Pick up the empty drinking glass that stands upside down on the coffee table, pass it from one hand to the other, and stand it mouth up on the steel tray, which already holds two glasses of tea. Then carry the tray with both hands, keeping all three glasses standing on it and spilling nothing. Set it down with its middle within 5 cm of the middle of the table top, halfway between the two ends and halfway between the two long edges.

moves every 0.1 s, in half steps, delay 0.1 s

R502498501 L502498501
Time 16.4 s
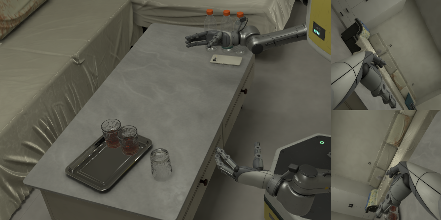C538 R513752679428484433431517570104t509490633i525612635m507613635r489613631e652743683 L534752516480487597598500520104t509510633i525388635m507387635r489387631e655758485

L496502505497500500500
L488508508496498499500
L471516517490496496500
L456526528481496494500
L442536539474494493500
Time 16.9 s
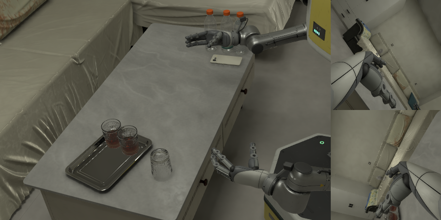C538 R513752680428484433431517570104t509490633i525612635m507613635r489613631e652743683 L529755518479492597598499521104t509510633i525388635m507387635r489387631e653758485

L431544545471494490500
L422546552468492491500
L421548550467492492500
L422548552467490492500
L421548553468490491500
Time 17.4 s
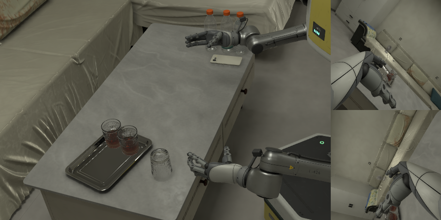C538 R513752680428484433431517570104t509490633i525612635m507613635r489613631e652743683 L510768530475519595596498526104t509510633i525388635m506387635r489387631e637757483

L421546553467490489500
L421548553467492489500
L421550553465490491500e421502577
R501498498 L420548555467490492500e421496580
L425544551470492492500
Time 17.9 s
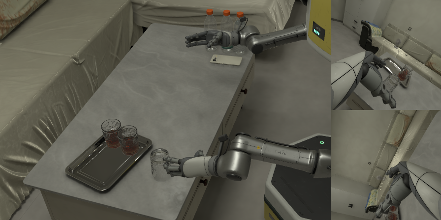C538 R513752680427484433431517570104t509490633i525612635m507613635r489613631e652743683 L488783543471548583594498534104t509510633i525388635m506387635r489387631e617759499

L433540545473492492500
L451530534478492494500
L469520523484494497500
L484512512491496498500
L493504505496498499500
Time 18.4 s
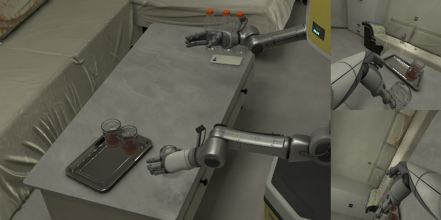C538 R513753680428484433431517570104t509490633i525612635m507613635r489613631e652743683 L474792552471563572592500538104t509510633i525388635m506387635r489387631e601755516

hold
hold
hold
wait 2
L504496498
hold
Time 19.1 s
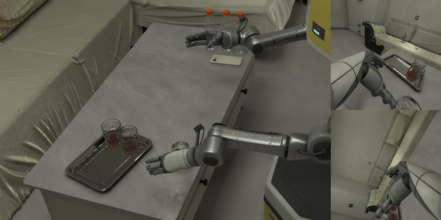C538 R513753680428484433431517570104t509490633i525612635m507613635r489613631e652743683 L474792552471564571592500539104t509510633i525388635m506387635r489387631e600755517

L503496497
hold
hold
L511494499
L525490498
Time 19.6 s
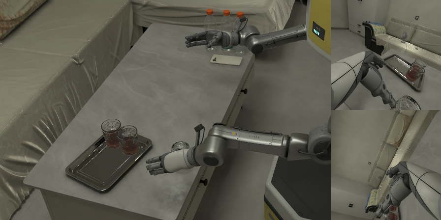C538 R513753679428484433431517570104t509490633i525612635m507613635r489613631e652743683 L474792552471564571592500539104t509510633i525388635m506387635r489387631e600755517

L547484498e543520479
L564480500500498500500e557522460
L573482508e564522463
L572490518e561518476
L554502526502500501500e543512487
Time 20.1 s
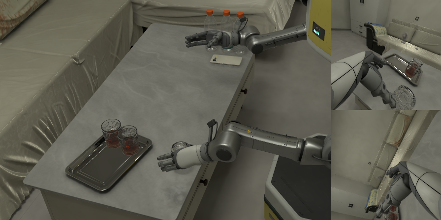C538 R513752679428484433431517570104t509490633i525612635m507613635r489613631e652743683 L486788552470565570592500540104t509510633i525388635m506387635r489387631e612760512

L533512532e526508504
L515516529
L503516521
L498508511
hold
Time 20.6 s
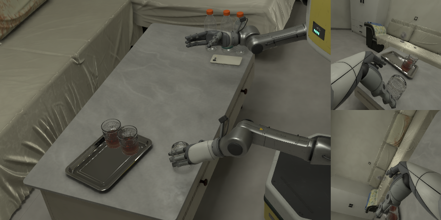C538 R513753680428484433431517570104t509490633i525612635m507613635r489613631e651743683 L494791559469564570592500540104t509510633i525388635m506387635r489387631e619763514

hold
hold
L496508510t500497501i500503501m500503500r500504500
L490520523t501495501i500505501m500505500r500505500
L483534538m500505500r500505500
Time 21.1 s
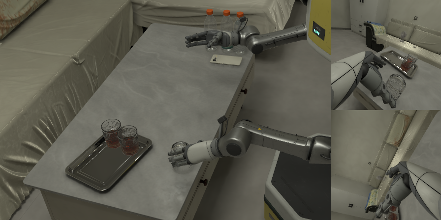C538 R513752679428484433431517570104t509490633i525612635m507613635r489613631e652743683 L493793561469564570592500540103t509509634i525389635m506389635r489389631e618763515

L480540547t501496500i500503500m500505500r500505500
L482542548t501497499i500503499m500505500r500505500e471494539
L483536544t501497500m500505500r500505500e470490522
L486528531t501496500i500503500m500505500r500505500e474490514
L493516520t501495500i500505500m500505500r500505500e484494512
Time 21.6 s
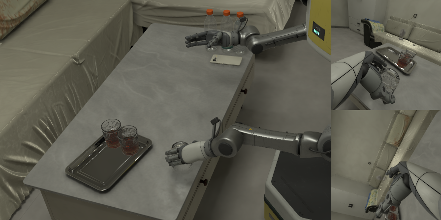C538 R513753679428484433431517570104t509490633i525612635m507613635r489613631e652743683 L488803573469564570592500540089t510502634i525396635m506397635r489397631e611761524

L498506509i500506500m500505500r500505500e493498508
Lt501496500m500505500r500505500e499500504
Lt501495500i500505500m500505500r500505500
Lt501495500i500505500m500505500r500505500
Lt501495500i500505500m500505500r500505500
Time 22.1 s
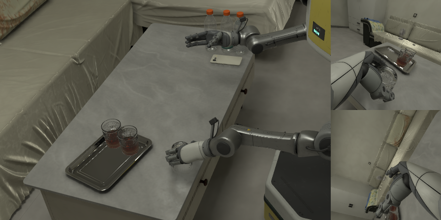C538 R513752680428484433431517570104t509490633i525612635m507613635r489613631e652743683 L487805574469564570592500540074t511494634i525404635m506405635r489405631e609760525

Lt501495500i500505500m501500500r500505500
Lt501495500i500505500m500499500r500505500
Lt500500501i500505500r499500500
Li500505500
Lt500493500i500503500m500502500r500501500
L503500500t501480498i500508499m500505499r501503500
Lt502469495i499514498m500509499r501504500
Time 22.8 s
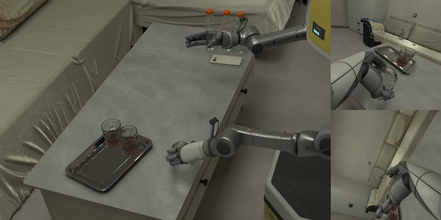C538 R513753680428484433431517570104t509490633i525612635m507613635r489613631e652743683 L487805574469564570592500540067t512491634i525411635m506406635r488408631e609760525

Lt502468495i499517498m500509499r500505500
Lt502468494i499518498m500511499r500506500
R500498497 L500492497503500500500t502469494
R497494492497498500500 L500484497506500500500t502469494e496498483
R490488481496494502500 L497466497510500501500t502468494e494496468
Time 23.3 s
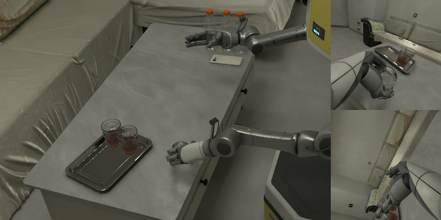C538 R513753679428484433431517570104t509490633i525612635m507613635r489613631e652743683 L487805574469564571592500540063t512489634i525412635m507407635r489408631e609760525

R483484471493490502500 L495446496516500503500t502468494m499510499e495494461
R476480460490488502500 L494424495520500504500t502468494e495494458
R469474451487486502500 L492408493524500506500t502468494e495492458
R465472445486484501500 L491398495527500505500t502468494e490490460
R462472443486482501500 L488394495529500504500t502468494
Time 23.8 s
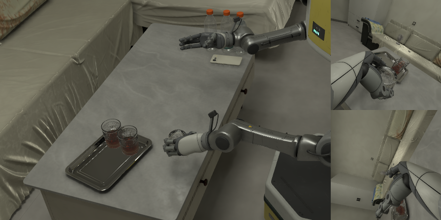C538 R506747669435476428424522561104t509490633i525612635m507613635r489613631e646744686 L485787574467550580591496540063t512489634i525412635m506407635r489408631e608759516

R464472444487482502500 L487396494526500504500t502468494
R464470444487484502500 L487396494526500504500t502468494
R464470444486484501500 L490396494526500504500t502468494
R462470443486482501500 L490396494526500504500t502468494
R462472443486482501500 L488396495526500504500t502468494i498518498
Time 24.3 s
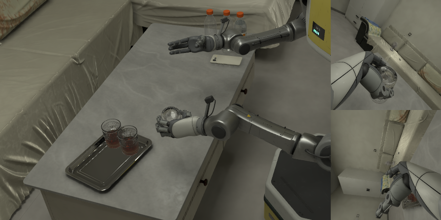C538 R497740654447465422415528545104t509490633i525612635m507613635r489613631e633747690 L481759573465529589591489539063t512489634i525412635m506407635r489408631e605756509

R464472444487484502500 L487396497524500506500t502468494e475486486
R464472444487484502500 L488396495524500506500t502468495e474484490
R464470441486482501500 L490396494526500504500t502468494
R464470441485482502500 L488398495526500504500t502468494
R464472444487484502500 L487406497527500505500t502468494
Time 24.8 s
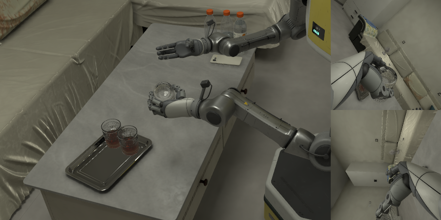C538 R487732639461454420409532527104t509490633i525612635m507613635r489613631e617750693 L478731572465506593592484536063t512489634i524412635m506408635r488408631e599753507

R462472443487484502500 L487418497530500505500t501468494
R464470441486482501500 L488430495533500505500t501468494
R464470441486482501500 L487446494533498505500t501468494
R462472443486484501500 L484456497534498506500t501468494
R462470443487484502500 L484464497537500506500t501468494m501509498
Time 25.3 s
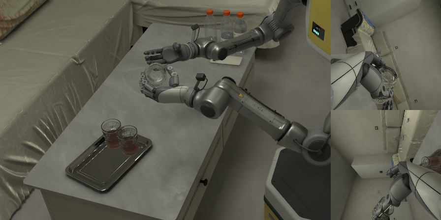C538 R477725624474443422406532508104t509490633i525612635m507613635r489613631e598751693 L473712571465479591593478531063t512489634i524412635m506408635r488408631e595751512

R464472441487484502500 L484466497537500506500t501468494
R465470443487484502500 L486466495539498505500t501468494e487496523
R467468441489484501500 L484466497537498503500t501468494e486494522
R470466444489486501500 L484466500536498505500t501468494e483490522
R475462443492490501500 L484466500537500506500t501468494e482490529
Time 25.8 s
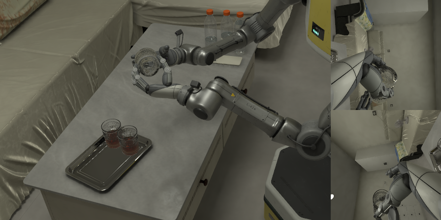C538 R468717608486433427405531490104t509490633i525612635m507613635r489613631e577749691 L468703570466448578594474523063t512489634i525412635m507408635r489408631e592750517

R483462450494494500500 L487468499534500506500t501468494e484492531
R490462457497496500500 L489470498529498504500t501468494e485492529
R497468468 L492476501521498503500t501468494
R500476479 L496484502514500502500t501468494
R502488489 L500490500510500501500t501468494
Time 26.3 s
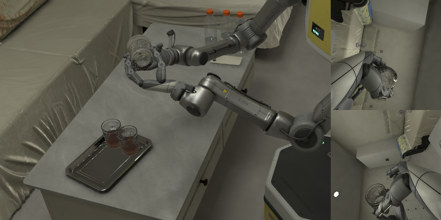C538 R464709597490430430406530484104t509490633i525612635m507613635r489613631e568751682 L465695569469428562595473516063t512489634i525412635m507408635r489408631e588748524

L501494498t501468494m499509499
R501496498 Lt501468494
Lt501468494
Lt500468494
Lt500468494
R504498498 Lt500468494
R505496497 Lt500468494
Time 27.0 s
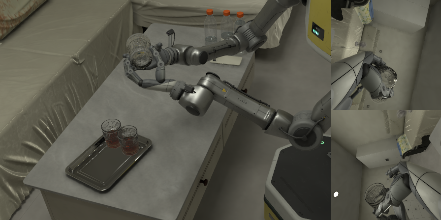C538 R464708597490430429406530484104t509490633i525612635m507613635r489613631e568752679 L464695569469426560595472515063t512489634i525412635m506407635r489408631e587748526

L506494500t500468494r501506500
R504496498 Lt500468494
L503496500t500468494
Lt500468494
R503496497t500501500i500499500m500498500r500498500 Lt500468494
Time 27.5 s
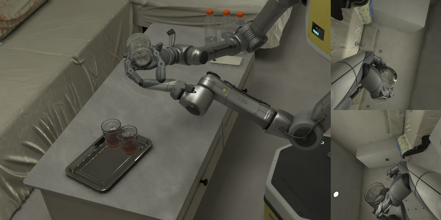C538 R464708596490430429406530484104t509490633i525612635m507613635r489613631e568752679 L465695569469426560595472515063t512489634i525412635m506407635r489408631e588748526

R504488490t501505501i500495501m500495500r500495500 Lt500468494
R503478481497502500500t501506500i500495500m500495500r500495500 Lt500468494
R502466470496504499500t501506500i500495500m500495500r500495500 Lt500468494
R500458460496504499500t501504500i500496500m500495500r500495500 Lt500468494
R499456459t501505500i500495500m500495500r500495500 Lt500468494
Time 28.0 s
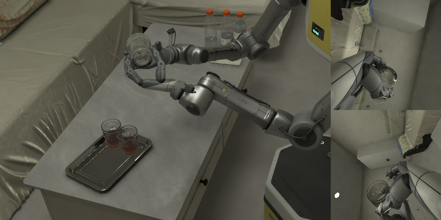C538 R464703592488429431406530485093t510497634i525605635m506606635r489607631e569756671 L465695569469426560595472515063t512489634i525412635m506407635r489408631e588748526

R498458460t501506500i500495500m500495500r500495500 Lt500468494
R498468472t501505500i500496500m500495500r500495500 Lt499468494
R499476480t501505500i500495500m500495500r500495500 Lt499468494m500509499
R501488490t501506500i500495500m500495500r500495500 Lt499468494
Ri500495500m500495500r500495500 Lt499468494
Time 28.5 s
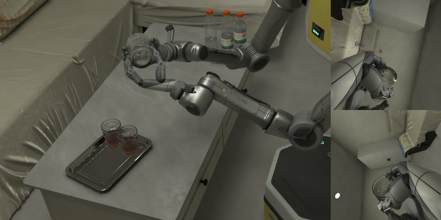C538 R463695584487428432406530486077t511505634i525598636m506598635r489599631e567760656 L465695569469426560595472515063t512489634i525412635m506407635r489408631e588748526

Rt501505500i500495500m500495500r500495500 Lt499468494
Rt500501500i500495500m500501500r500495500 Lt499468494
Rt500507500i500497500m500499500 Lt499468494
R504496498t501520499i500492500m500495499r500498500 Lt499468494
Rt502531496i499486499m500491499r500496500 Lt499468494
Rt502532496i499484499m500491499 Lt499468494
Rt502533495i499482499m500489499r500495500 Lt499468494
Rt502532495 Lt499468494
Rt502532495 Lt499476496i499513498m500507499r500504500
R501498498t502532495 Lt499492500i500505500m500502500r500501500
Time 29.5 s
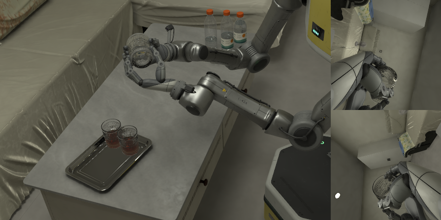C538 R463695584487428432406530486069t512510634i525593635m506596635r489594631e567760655 L465695569469426560595472515063t512489634i525412635m506407635r489408632e588748526

R500496500t502532495 L501496498t500501500i500499500m500499500r500499500
R498496499t502533495 L498496499
R498496499t502533495 L498496499i500499500m500499500r500499500
Rt502533495 Lt500501500i500499500m500499500r500499500
R500496497t502533495 L501496498t500502500i500497500m500497500r500497500
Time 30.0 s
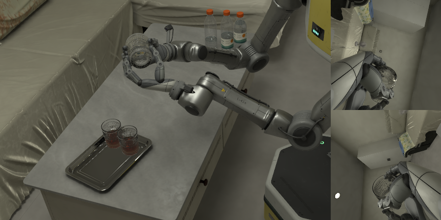C538 R462695584487428431406530486069t512509634i525593635m506596635r489594631e566760655 L464694569469426560595472515067t512491634i525410635m506406635r489407631e587747526

Rt502533495 L498496499t499507500i500494500m500494500r500493500
R500496500t502533495 L500498497t499508500i500491500m500491500r500491500
R499496507502500501500t502533495 L504502490497500500500t499508500i500490500m500491500r500491500
R498494517506500502500t502533495 L507508480495500503500m500495500r500495500
R494494524511500502500t502533495 L513516464490500505500i500497500m500499500r500499500
